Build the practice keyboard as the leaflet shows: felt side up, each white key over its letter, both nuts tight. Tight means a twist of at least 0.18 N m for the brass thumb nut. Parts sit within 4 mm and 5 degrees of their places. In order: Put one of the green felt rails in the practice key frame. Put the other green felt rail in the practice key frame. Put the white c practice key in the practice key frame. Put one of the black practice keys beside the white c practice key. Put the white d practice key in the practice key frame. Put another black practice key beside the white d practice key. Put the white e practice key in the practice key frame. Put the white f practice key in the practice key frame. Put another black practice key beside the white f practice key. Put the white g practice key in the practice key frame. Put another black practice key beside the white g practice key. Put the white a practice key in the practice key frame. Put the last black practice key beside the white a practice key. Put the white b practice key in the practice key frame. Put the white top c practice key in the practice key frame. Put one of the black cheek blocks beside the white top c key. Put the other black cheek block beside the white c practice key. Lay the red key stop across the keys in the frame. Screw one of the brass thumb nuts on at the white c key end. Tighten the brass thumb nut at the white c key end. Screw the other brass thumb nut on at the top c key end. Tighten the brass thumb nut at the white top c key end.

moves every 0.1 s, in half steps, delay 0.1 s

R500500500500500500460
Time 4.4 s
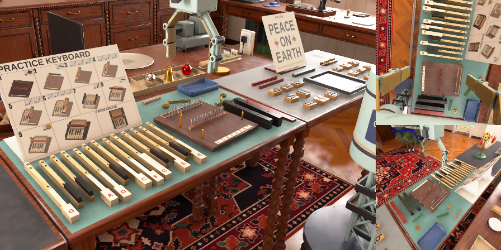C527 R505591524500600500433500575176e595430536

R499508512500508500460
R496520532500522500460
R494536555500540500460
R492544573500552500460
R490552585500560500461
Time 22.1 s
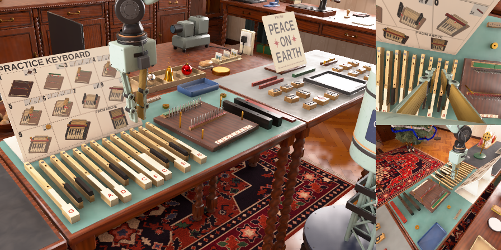C527 R461634522503600503573496569019e553479531

R437520405496502506500
R441520412496502506500
R448524424
R462524445496502504500
R475522466
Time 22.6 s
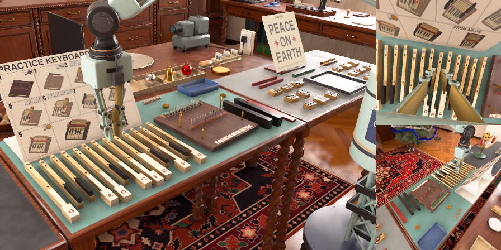C527 R446639499502600502574497567019e546498518

R485516485
R496510494496500504500
R500506500
hold
hold
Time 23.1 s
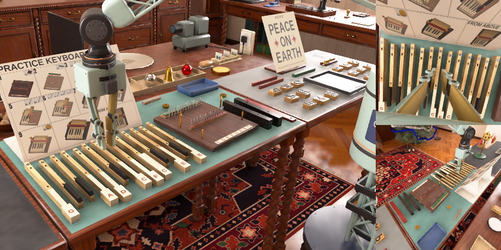C527 R443642495500600500574499567019e544502516

hold
hold
R498510498
R496518498
R496526498
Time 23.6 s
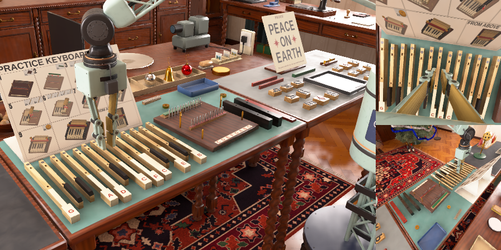C527 R442643494500600500574500567019e544504516

R498526500
R500520500
R500512500
R500506500
hold
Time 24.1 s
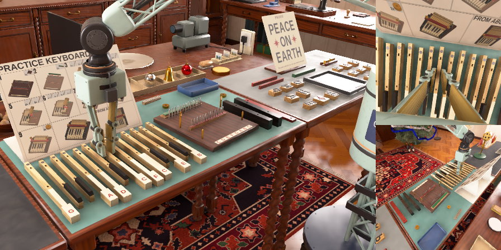C527 R442648494500600500574500567019e543506516

hold
hold
R500500500500500500481
hold
hold
hold
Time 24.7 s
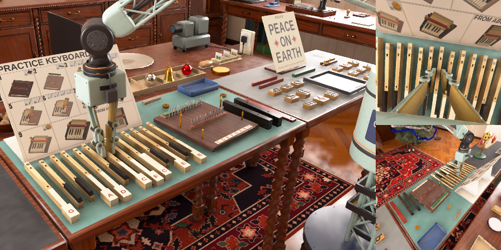C527 R442649494500600500574500567015e543507516

hold
hold
R502496500
R504476504
R513454511
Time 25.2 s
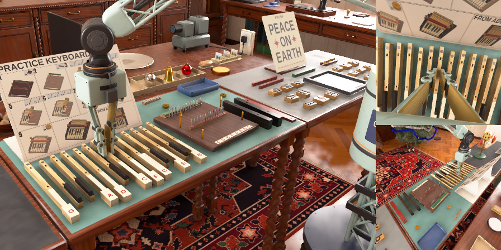C527 R442648494500600500574500567011e543506516

R530436528
R548434545500498500500
R563442559
R573452569500498496500
R578466572
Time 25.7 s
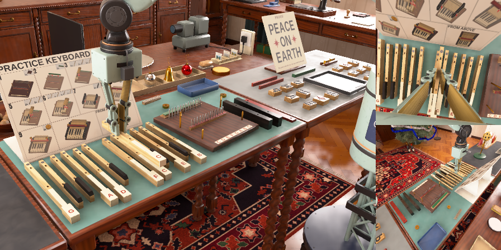C527 R453634504497600500574502568011e550486521

R580472574502498494500
R580474574502496494500
R580476574
R580476576
R580478576502498496500
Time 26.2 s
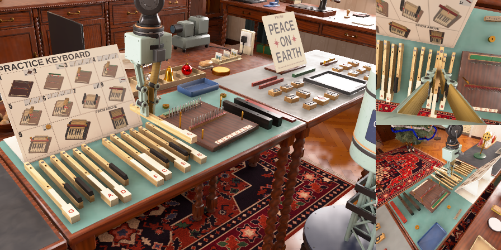C527 R474627523498600499572502569011e562465533

R582482576
R580490574502496494500
R571508567
R558524554
R537534535504500496500
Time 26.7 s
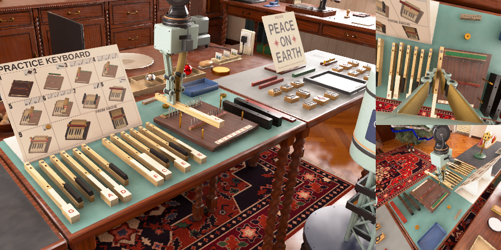C527 R493625542499600499571502571011e571451544

R517534517
R502524506
R500512500
R500504500
hold
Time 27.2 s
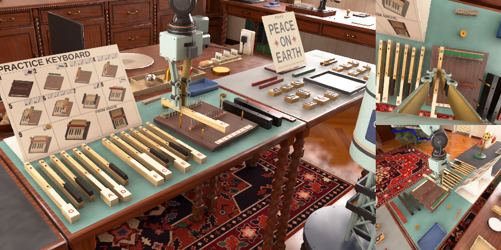C527 R497631545500600500571500571011e570453546

hold
hold
hold
R500506500
R498512500
R498520500
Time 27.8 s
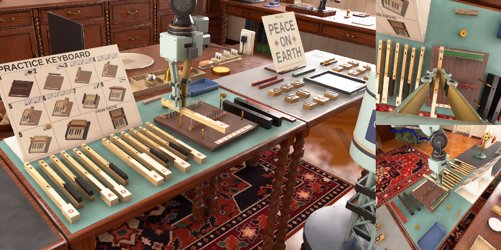C527 R497632545500600500571500571011e569454546

R500524500
R500528500
R500530500
R500526500
R500520500
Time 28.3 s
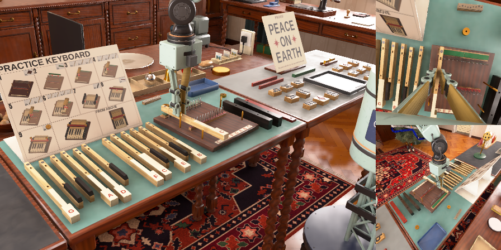C527 R497639545500600500571500571011e566458546

hold
R500502500
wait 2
R500504500500500500510
R500504500500500500508
hold
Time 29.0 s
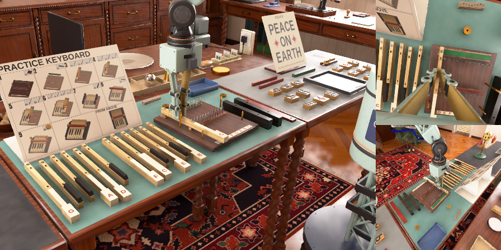C527 R497640545500600500571500571012e565459546

R500502500
R500486500
R498468498
R493448490
R482438477
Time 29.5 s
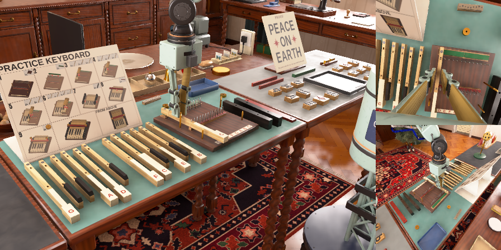C527 R496637545500600500571500571020e566458546

R467450458500502500500
R453480439500504498500
R445516430500506498500
R442538428
R449544436500504502500
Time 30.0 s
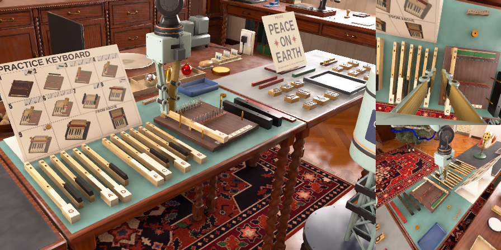C527 R485632530501600501573499568020e564461537

R458546447
R471544464498502502500
R485538481
R493528490
R500514496498500504500
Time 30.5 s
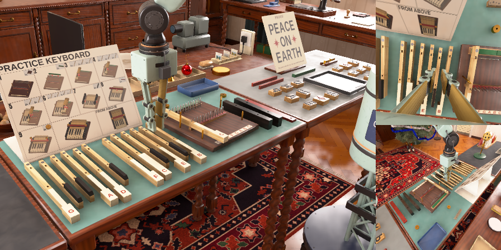C527 R478641522502600501574498567020e558470531

R500508500
hold
hold
hold
R498510498
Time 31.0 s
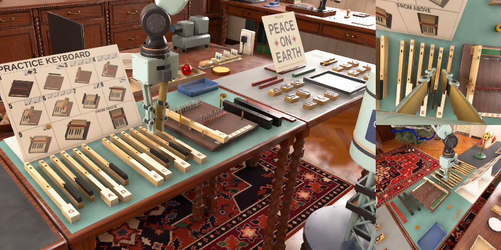C527 R478642521500600500574500567020e557471531

R498520498
R498526500
R500524500
R500518500
R500514500
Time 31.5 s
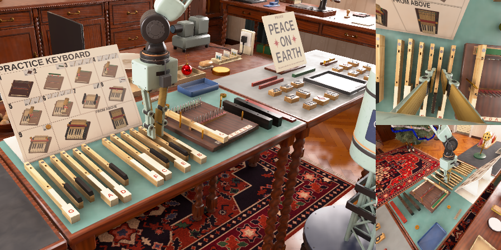C527 R478647521500600500574500567020e556474531

R500506500
hold
hold
hold
R500500500500500500480
hold
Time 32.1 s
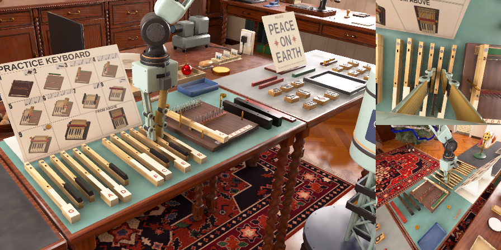C527 R478649521500600500574500567020e555475531

hold
hold
hold
hold
R502488502
R502466504
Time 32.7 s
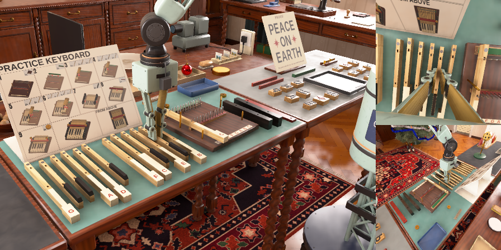C527 R478649521500600500574500567011e555475531

R509442511
R520426525
R535424541500498498500
R546430557500496498500
R557444568500496496500
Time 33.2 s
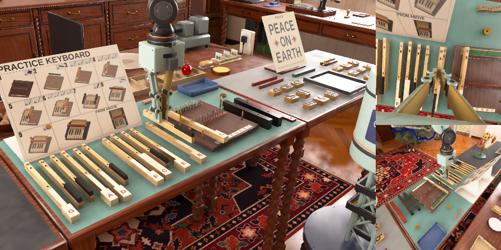C527 R483633527498600500573501568011e563463535

R562458576500496496500
R562478574502496496500
R555500566502496496500
R540518547502496496500
R520528527
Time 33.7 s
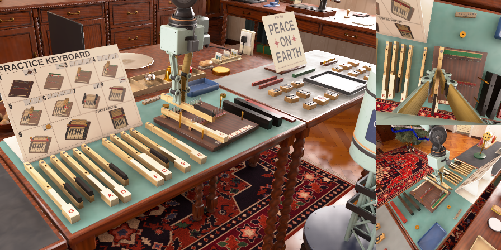C527 R498626545499600499571502571011e573450546

R509528511
R502520504
R500508500
hold
hold
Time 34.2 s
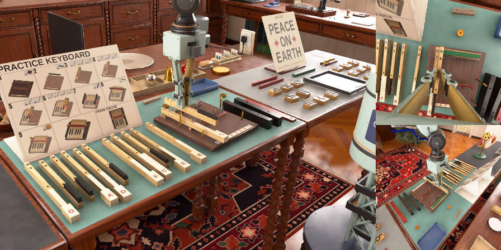C527 R499631547500600500570500571011e571452548

R500500500
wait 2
R500504500
R498508502
R498516502
R500520500
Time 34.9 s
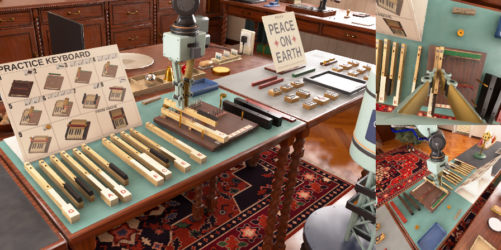C527 R499632547500600500570500571011e570453548

R500524500
R500524500
R500522500
R500516500
hold
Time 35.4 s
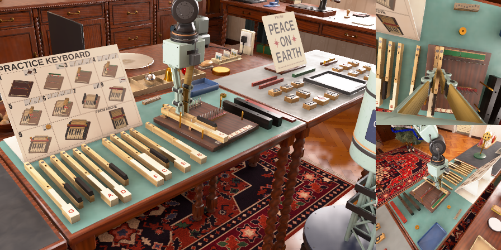C527 R499638547500600500570500571011e567456548

hold
hold
R500500500500500500510
R500500500500500500507
hold
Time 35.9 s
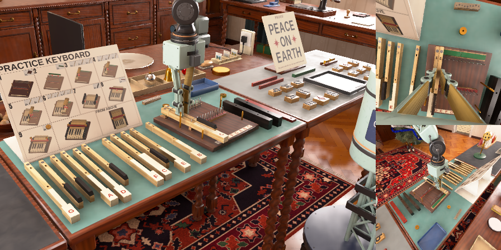C527 R499639547500600500570500571018e567457548

hold
R500490500
R500470500
R500452500
R500446500
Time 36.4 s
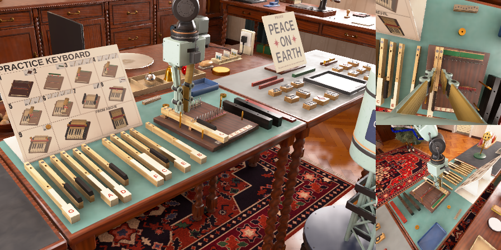C527 R499635547500600500570500571019e568455548

R502460500
R500480500
hold
hold
hold
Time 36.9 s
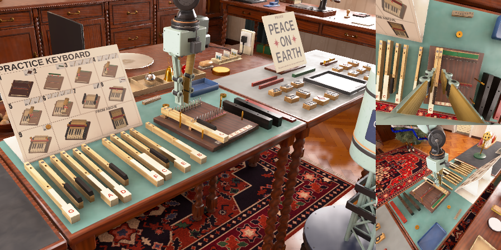C527 R499628548500600500570500571019e572450548

B503500500
B513500500
B528500500
B543500500
B553500500
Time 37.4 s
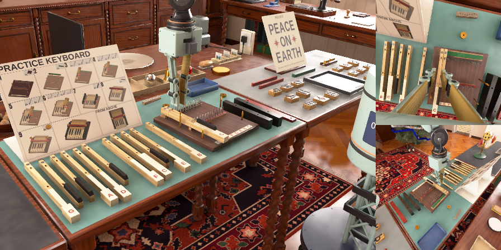C527 R494628543499600499570501571019e569450545

B558499500
B558499500
B554500500
B545500500
B533500500
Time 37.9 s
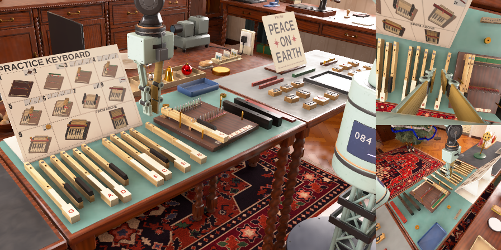C527 R472628524500600500570500571019e547450526

B518500500
R502498500
hold
hold
hold
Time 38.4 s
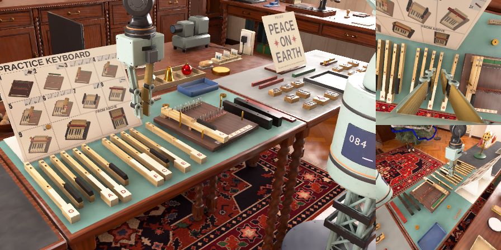C527 R468628519500600500570500571019e540451520

hold
hold
R483506481
R465510461500502500500
R445518440500504500500
R432520429500504500500
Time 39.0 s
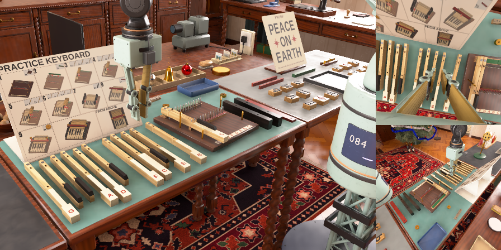C527 R464629516500600500571500571019e539453518

R426522419500504500500
R424524418500504502500
R424524418498504504500
R424526418498504504500
R430528425498504504500
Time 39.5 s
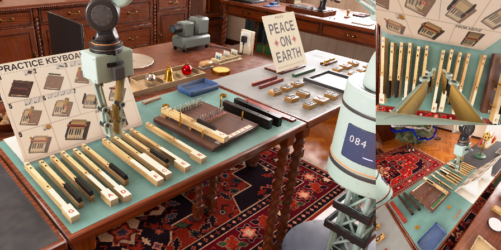C527 R446634496502600501573498568019e528467505

R439526434498504504500
R454526453
R470524470
R487518487
R496508498
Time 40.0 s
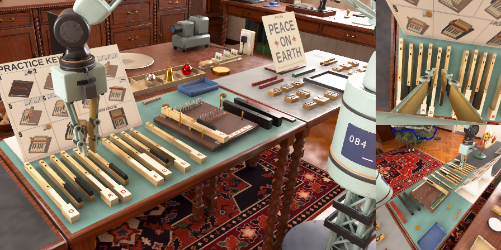C527 R432641481502600501575498566019e520482496

R500502500
hold
hold
hold
hold
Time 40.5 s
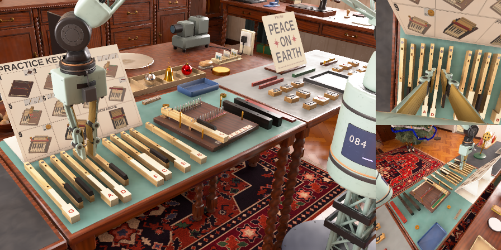C527 R431642480500600500575500566019e520482496

hold
R500500502
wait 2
R502500500
hold
R500500500
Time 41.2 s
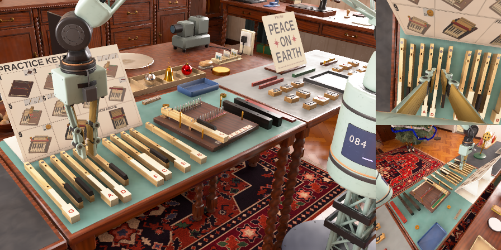C527 R432642481500600500575500566019e521482496

R500506500
R502514500
R502522498
R500524498
R500524500
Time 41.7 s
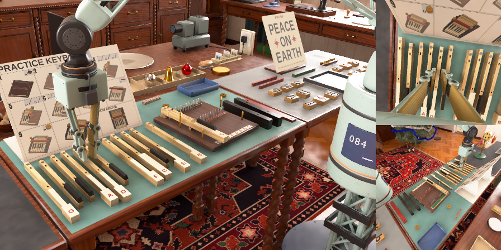C527 R432645481500600500575500566019e520483496

R500518502
R500510500
R500504500
hold
hold
